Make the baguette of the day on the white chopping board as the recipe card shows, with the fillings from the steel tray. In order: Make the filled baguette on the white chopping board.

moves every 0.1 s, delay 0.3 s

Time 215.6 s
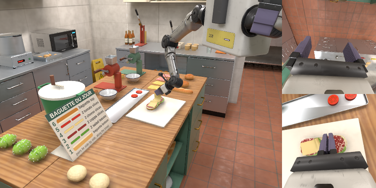C524 R528657610431561539549500587003e554574652 L572516382485599504553504585094e657493388

R501502502
hold
hold
hold
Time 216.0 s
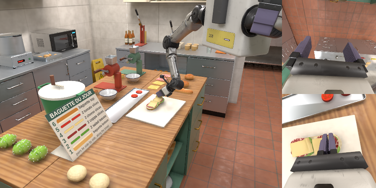C524 R530663615431562539550501587008e556575653 L572516382485599504553504585094e657493388

hold
hold
R499492501e495493502
R496484503500500500540
R481483512501500500540
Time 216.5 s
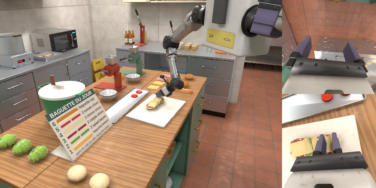C524 R530663615432562539550500587020e556575653 L572516382485599504553504585094e657493388

R468489520501500500540
R458496526500500501540
R456502528500500501540
R455505528
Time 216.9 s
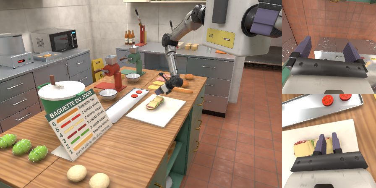C524 R527658617432562539550500587023e554570655 L572516382485599504553504585094e657493387

R454504528
R456505527
R459505525
R468504520500500500500
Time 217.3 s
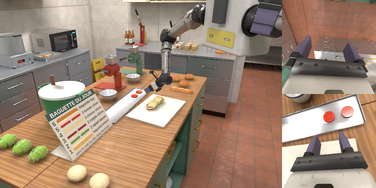C524 R509658628431561540550500587059e551564657 L572516382485599504553504585094e657493387

R478502514
R490501506
hold
hold
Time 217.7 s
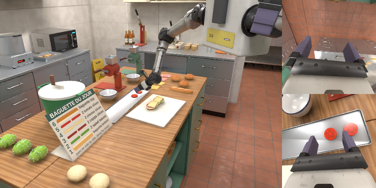C524 R492660639431561540550500587072e548562656 L572516382485599504553505585094e657493387

hold
R497505502
R493510504
R489517506
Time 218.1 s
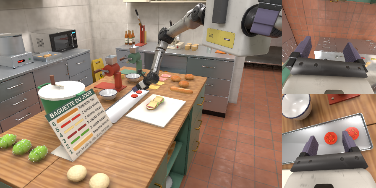C524 R490660640431561540550500587072e548562656 L572516382485599504553505585094e657493387

R486522508
R489522506
R494519503
R499515501
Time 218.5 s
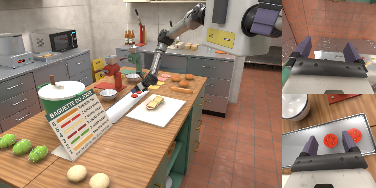C524 R486665642431561540550500587072e547565654 L572516382485599504553504585094e657493387

R500512500
R500507499
hold
hold
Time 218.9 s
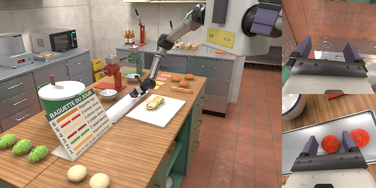C524 R484673644431561540550500587072e546572649 L572516382485599504553505585094e657493387

R501500501501500501480
hold
R500501500500500500500
hold
hold
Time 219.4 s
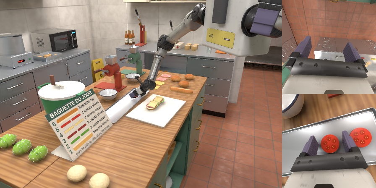C524 R484674644431560540550500587072e546574648 L572516382485599504553505585094e657493387

hold
hold
hold
R501492500e496491505
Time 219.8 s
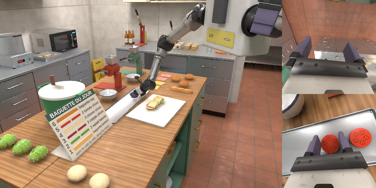C524 R484674644431560540550500587052e546574648 L572516382485599504553505585094e657493387

R501481499
R500465498
R504458493
R513464479
R521477466
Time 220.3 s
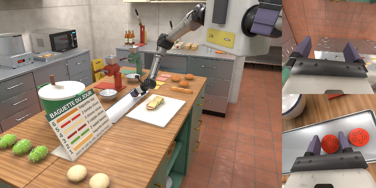C524 R484670643431560540550500587052e545570650 L572516382485599504553504585094e657493388

R528490456
R529498455500500500500
R529502454
R529502453499500499500
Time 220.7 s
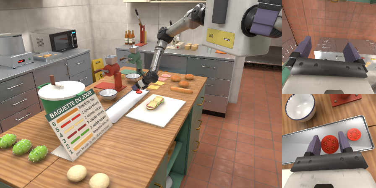C524 R489656636431560540550500587052e546561656 L572516382485599504553504585094e657493388

R529502453
R529501455e498523481
R529502456
R527501458
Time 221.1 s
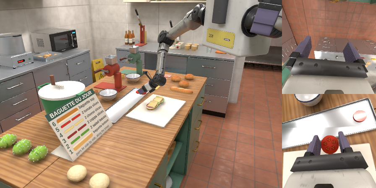C524 R501656616431561539550500587052e547568652 L572516382485599504553505585094e657493388

R522502466
R515501477
R507500489
hold
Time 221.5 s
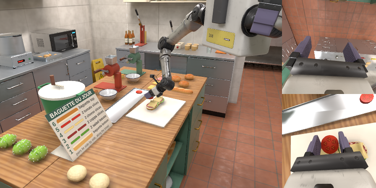C524 R513656598431561539550500587052e547578644 L572516382485599504553505585094e657493388

hold
hold
hold
R499504500
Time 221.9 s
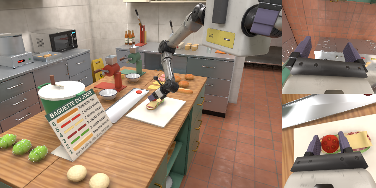C524 R517656592431561539550500587052e548582641 L572516382485599504553505585094e657493388

R499509500
R500513500500500499500
R500514500
R500513500
R500510500500500500511
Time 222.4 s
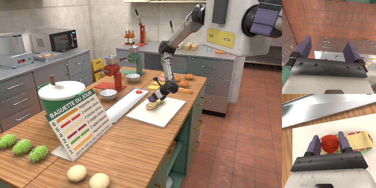C524 R517659592431561539550500587052e548583640 L572516382485599504553505585094e657493388

R501506501
hold
R500500500
hold
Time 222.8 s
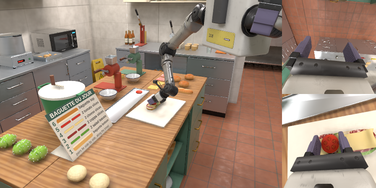C524 R517664592432562539550500587052e548585638 L572516382485599504553505585094e657493388

hold
hold
hold
R500492501
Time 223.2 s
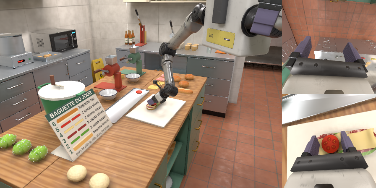C524 R517664592432562539550500587063e549585638 L572516382485599504553504585094e657493388

R499483504500500500509
R495480519
R490483534
R487491546
R486499550500500501500e501471524
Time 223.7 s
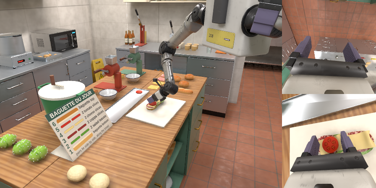C524 R517659593432562539550500587063e548583640 L572516382485599504553505585094e657493388

R487504552e501473521
R486504552
R487503552
R487503551
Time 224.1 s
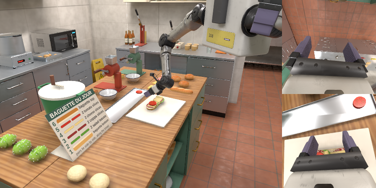C524 R511657612431561539550500587072e549572650 L572516382485599504553504585094e657493387

R486504552
R486504551
R487503551501500501500
R488502548
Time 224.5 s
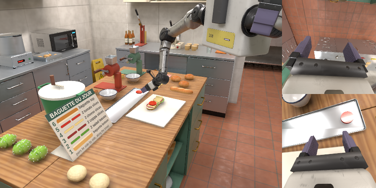C524 R506658634431561539550500587072e550562658 L572516382485599504553504585094e657493388

R491502537
R493501525
R497501512
hold
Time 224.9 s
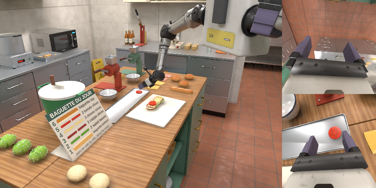C524 R500660655431560540550500587072e552557661 L572516382485599504553504585094e657493388

hold
hold
R496505501
R492511503
R488518506
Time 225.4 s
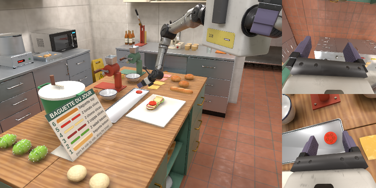C524 R499660660431560540550500587072e552556662 L572516382485599504553504585094e657493388

R486522508
R488521506
R493518503
R498515501
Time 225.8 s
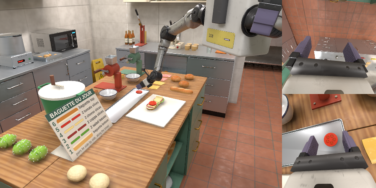C524 R496664661431560540550500587072e552560660 L572516382485599504553505585094e657493388

R500513500
hold
R500502500
hold
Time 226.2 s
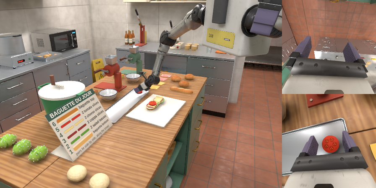C524 R493672663431560540550500587072e551568655 L572516382485599504553505585094e657493388

R500501500500500500479
hold
hold
hold
hold
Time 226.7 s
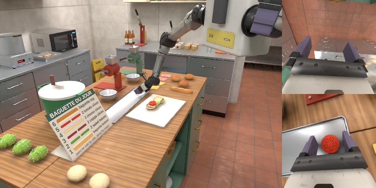C524 R493674663431560540550500587072e551569654 L572516382485599504553505585094e657493388

hold
hold
hold
hold
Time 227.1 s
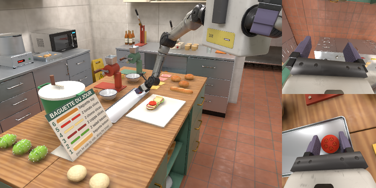C524 R493674663431560540550500587052e551569654 L572516382485599504553504585094e657493388

hold
R501492500e496490504
R501481499
R501465498
R505457492
R514464479
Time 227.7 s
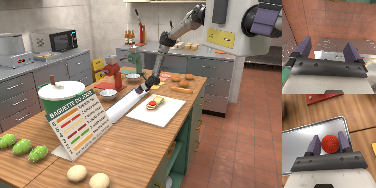C524 R493672662431560540550500587052e550568654 L572516382485599504553505585094e657493388

R523478465
R529492456499500499500
R530498455
R530501454
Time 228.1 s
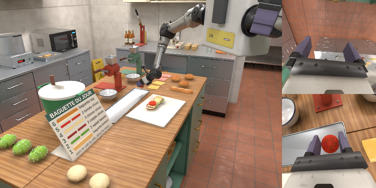C524 R497657657431560540550500587052e551555662 L572516382485599504553504585094e657493388

R531502453
R531502453
R530501455e499523487
R530502455500500499500
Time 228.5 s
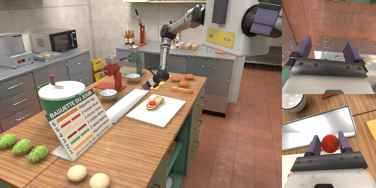C524 R510656638431561540550500587051e552557661 L572516382485599504553505585094e657493388

R528502457
R522501467
R516501478
R507500490
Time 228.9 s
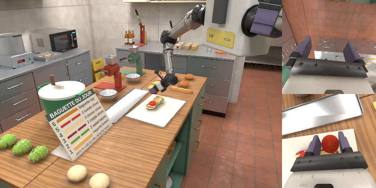C524 R522656618432562539550500587051e552566656 L572516382485599504553505585094e657493388

hold
R499500500
R499500500
hold
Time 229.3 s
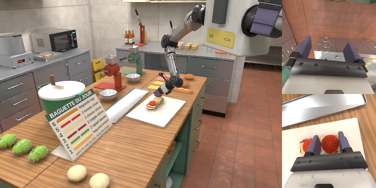C524 R528657610432562540550500587051e553573652 L572516382485599504553505585094e657493388

hold
R500504500
R500509500
R500513500
R499514500499500500500
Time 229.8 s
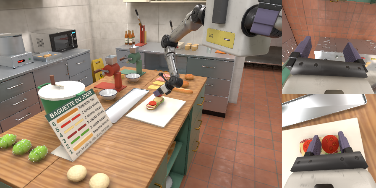C524 R528657610432562540550500587051e553573652 L572516382485599504553504585094e657493388

R499513500
R500510501500500500511
R500506500
hold
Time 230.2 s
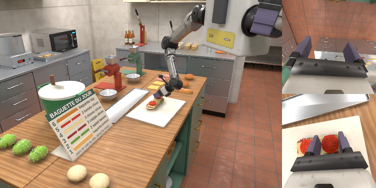C524 R527661610432562539550500587051e554576651 L572516382485599504553505585094e657493388

R500500500
hold
hold
hold
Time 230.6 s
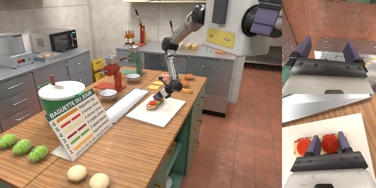C524 R527664610432562539550500587051e554577649 L572516382485599504553505585094e657493388

hold
R501492501
R503484503500499500516
R512479512499498499500
R523480523499498498500
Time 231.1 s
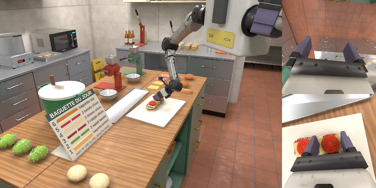C524 R527664610432562539550500587062e554577649 L572516382485599504553504585094e657493388

R532487531499497498500
R535495534499496498500
R537499535499495498500
R537499537500495498500e508481513
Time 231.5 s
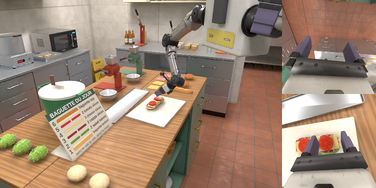C524 R532656615432563537548500588069e555570656 L572516382485599504553504585094e657493388

R537500537499495498500
R536500536499496498500
R538500536499496497500
R537499536499496497500
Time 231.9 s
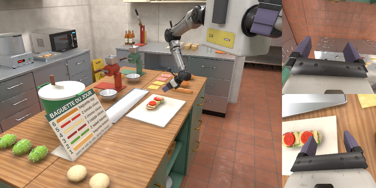C524 R548655630432566532542500591078e560561663 L572516382485599504553504585094e657493388

R537499536499496497500
R537500536500496497500
R538500536499495498500
R538500535499495498500
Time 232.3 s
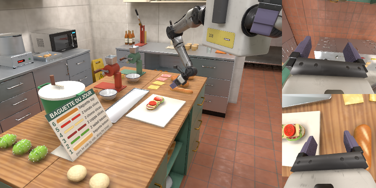C524 R563655645432568526536500593078e564555667 L572516382485599504553504585094e657493387

R537499535499496497500
R534500532499496497500
R526500526500497498500
R518500517500498499500
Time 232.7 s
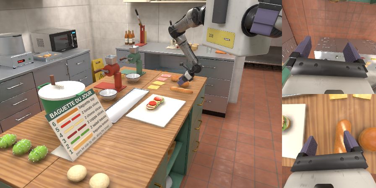C524 R579655660433571521530500595078e569554669 L572516382485599504553504585094e657493387

R509500508
hold
R500500500
hold
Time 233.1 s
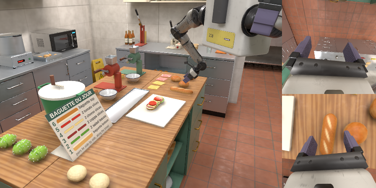C524 R591654671434573517525500597078e573555669 L572516382485599504553504585094e657493387

R499500500
R496504499500503500500
R492508499500506500500
R487514497500511500500e494508496
R483520497500514500500
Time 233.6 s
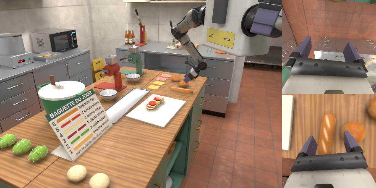C524 R591654671434573517525500597078e573555669 L572516382485599504553504585094e657493387

R481524496500515500500
R483525497501514499500
R489525498500509499500
R494525499500504500500
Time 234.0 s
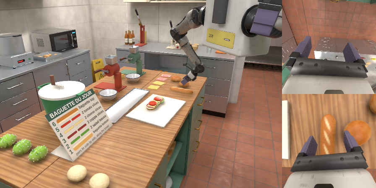C524 R586660671437573526539501592078e571558668 L572516382485599504553504585094e657493388

R499522500
R500517500
R500510500
hold
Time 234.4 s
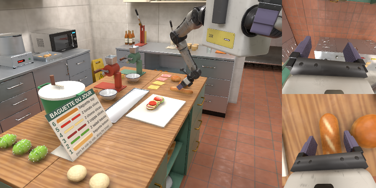C524 R581671670441573535551500586078e572565665 L572516382485599504553504585094e657493388

R500500500
R500500500500500500472
hold
hold
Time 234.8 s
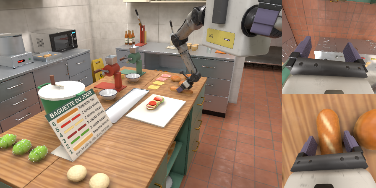C524 R581676670441573535551500586078e573569663 L572516382485599504553504585094e657493388

hold
hold
hold
hold
hold
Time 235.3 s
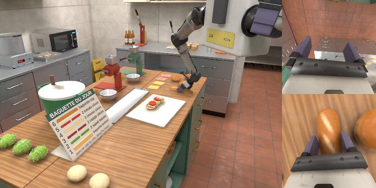C524 R581676669441573535551500586060e573569663 L572516382485599504553505585094e657493388

hold
hold
R500491500
R500480500
R500468501
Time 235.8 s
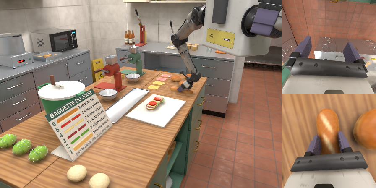C524 R581676670441573535551500586051e573569663 L572516382485599504553504585094e657493388

R500462500
R499459499
R497460497500498500500
R490466489500493500500
